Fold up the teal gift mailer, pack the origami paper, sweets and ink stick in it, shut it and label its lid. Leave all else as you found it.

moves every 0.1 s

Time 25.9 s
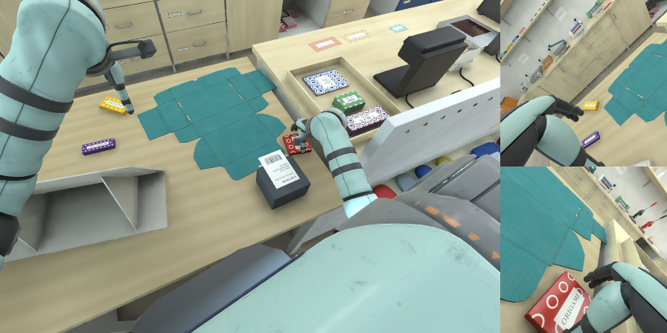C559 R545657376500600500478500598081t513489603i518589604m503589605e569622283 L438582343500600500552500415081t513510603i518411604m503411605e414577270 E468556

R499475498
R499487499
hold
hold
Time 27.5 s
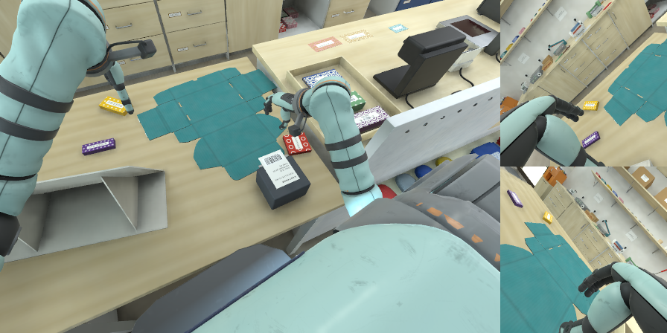C559 R518621364488598517437479575047t513509604i517567605m504570605e568622286 L438582343500600500552500415081t513510603i518411604m503411605e414577270 E468556

R463491480507484504500t500502500i500501500m500498500e494503497
R464491481506484504500t500506500i500497500m500497500e493502499
R464490481506483504500t500498500i500502500m500499500e492501500
R463490481507483504500e491501501
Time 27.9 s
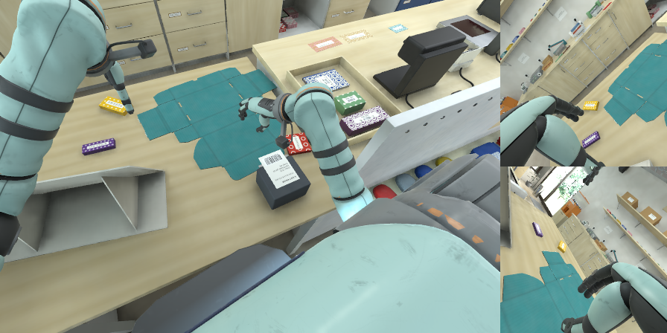C559 R501617356478595523422469554041t513513604i517566605m504568605e565623285 L438582343500600500552500415081t513510603i518411604m503411605e414577270 E468556

R463490480507484504500e491501503
R464490480507484503500e490501505
R466491482506484503500i500501500e489500506
R470492484505486503500e490500506
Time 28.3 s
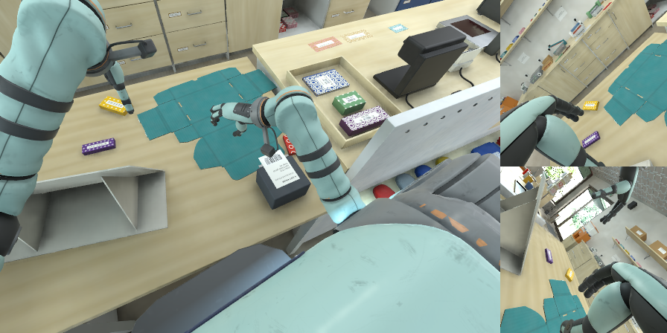C559 R485613348468591525413461531044t513511604i518567605m504568605e561623287 L438582343500600500552500415081t513510603i518411604m503411605e414577270 E468556

R477494487504489503500e492500505
R488496493502494502500
hold
hold
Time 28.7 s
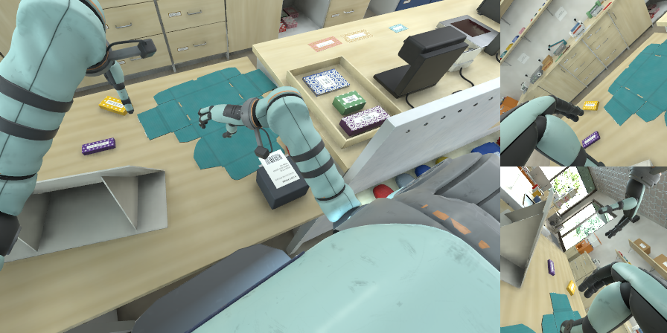C559 R481612346464590525412458523044t513511604i518568605m504568605e559623288 L438582343500600500552500415081t513510603i518411604m503411605e414576270 E468556

hold
hold
E498501
E483503
E455506
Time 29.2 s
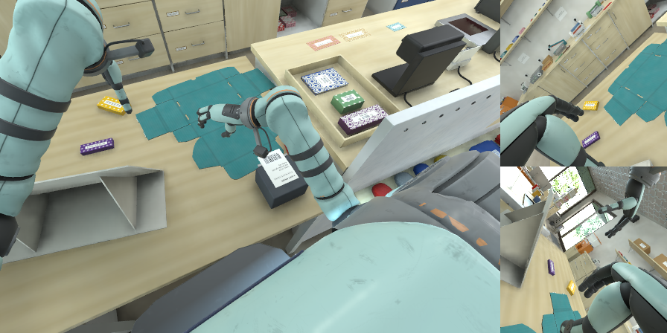C559 R479612346463590524412458522044t513511604i518568605m504568605e558623289 L436582341500600500554500416081t513510603i518411604m503411605e413576268 E467556

E421510
E391514
R500498498 E372516
E368517
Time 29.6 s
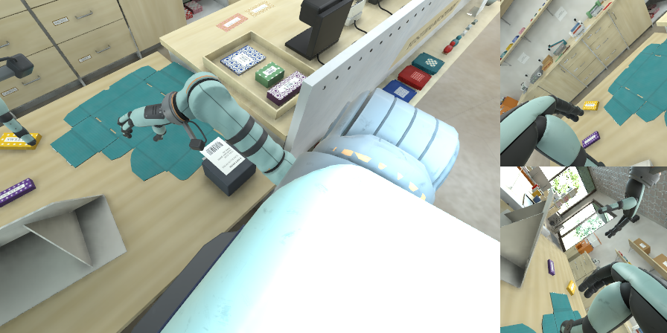C561 R435611328457590507411458484044t513511604i518568605m504568605e530622309 L398581307500600500584500445081t513510603i518411604m503411605e406576231 E443559

E378516
E402513
E436508
hold
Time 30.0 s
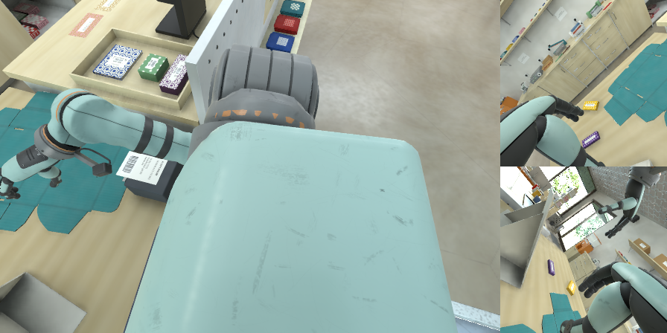C564 R399611289458590487427458446044t513511604i518568605m504568605e493622315 L376581254500600500599500488081t513510603i518411604m503411605e417575190 E417563

hold
hold
hold
hold
hold
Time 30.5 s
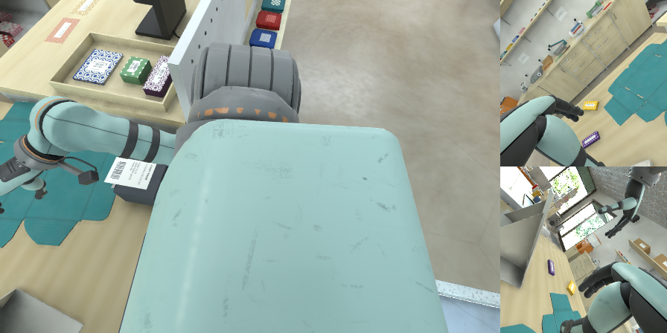C564 R397611285458590485430458442044t513511604i518568605m504568605e489621315 L375581248500600500600500493081t513510603i518411604m503411605e420575186 E414563

R510492506501500497500
R520485514502499494500
R528479520502499491500
R534475525502499489500
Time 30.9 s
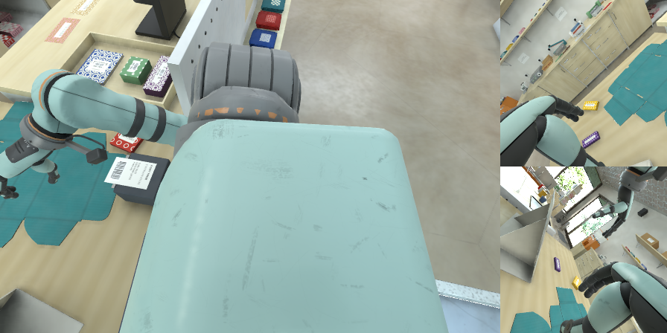C564 R407604292468594487426467441044t513511604i518568605m504568605e490618325 L375581248500600500600500493081t513510603i518411604m503411605e420575186 E414563

R537473527502499488500
R537472528502499487500e508465552
R537472528502499487500
R538472527502499487500
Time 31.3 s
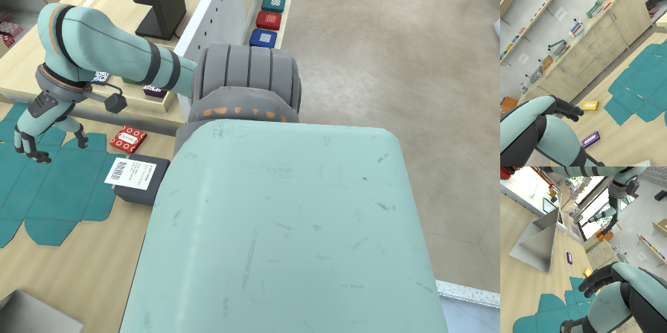C564 R423593305486599490422483439044t513511604i517568605m504568605e494603347 L375581248500600500600500493081t513510603i518411604m503411605e420575186 E414563

R538473527502499487500
R538473527502499487500e525453533
R539474527502499487500e527456524
R539477527503498486500e530460518
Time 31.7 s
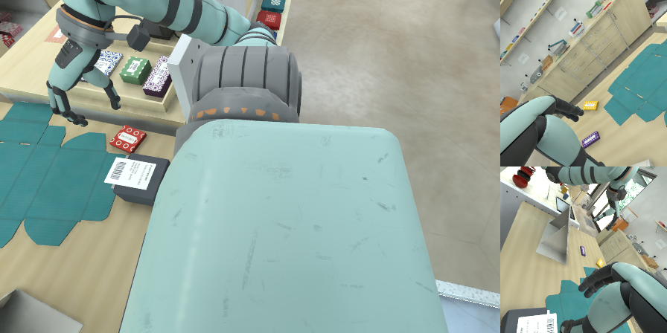C564 R441582318505600494421500438044t513511604i517568605m504568605e506583362 L375581248500600500600500493081t513510603i518411604m503411605e419575186 E414563

R541490525503497485500
R544505524503496484500
R545514524503496484500
R544516523504495484500e536488494
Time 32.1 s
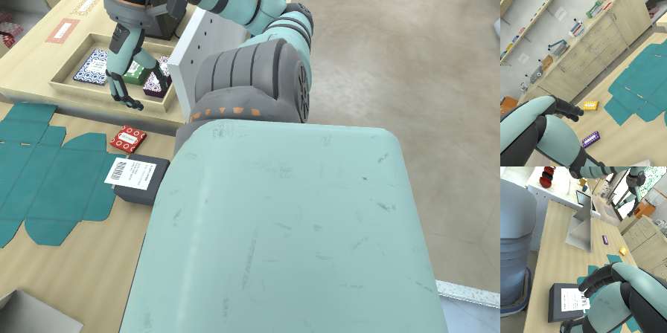C564 R460585329527596499427520434044t513511604i517568605m504568605e523574363 L374581248500600500600500493081t513510603i518411604m503411605e419575186 E414563

R544516523504495484500
R544517523504495484500e536477492
R543516522504495484500
R540515521504496485500
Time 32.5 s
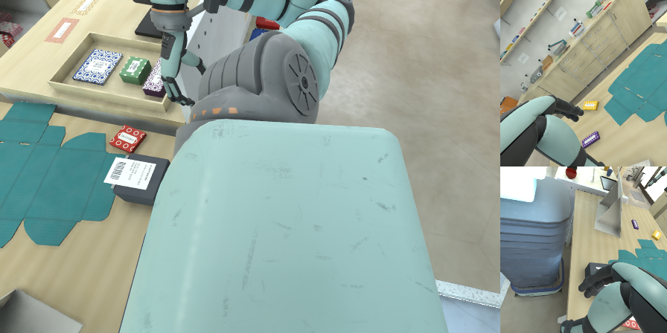C564 R480593340548588506439538431044t513511604i517568605m504568605e539566358 L374581248500600500600500493081t513510603i518411604m503411605e419575186 E414563

R533512517503497488500
R525509512502497491500
R514504506502498494500
hold
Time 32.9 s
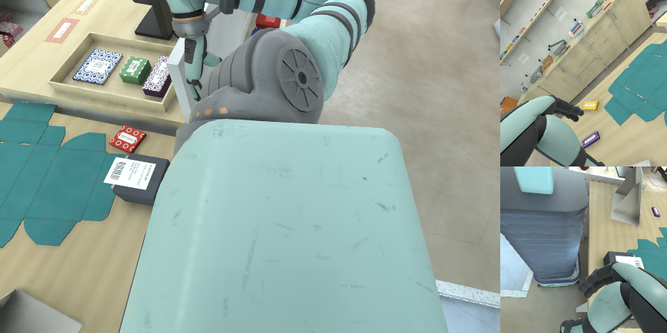C564 R488596345557581510446547430044t513511604i517568605m504568605e545562356 L374581248500600500600500493081t513510603i518411604m503411605e419575186 E414563

hold
hold
hold
Le495489492
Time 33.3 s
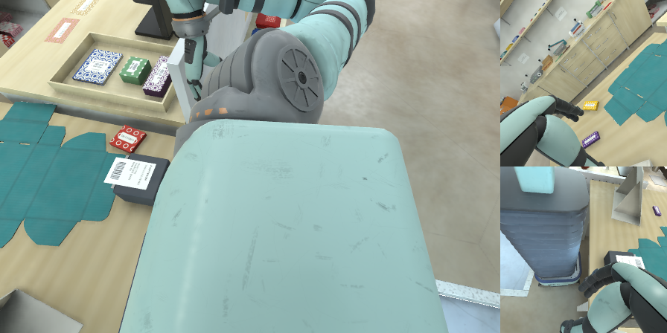C564 R488596345557581511446547430044t513511604i517568605m504568605e545562356 L375581248500600500600500493081t513510603i518411604m503411605e419575186 E414563

Le490477484
L501498498e490473483
Le492477487
hold
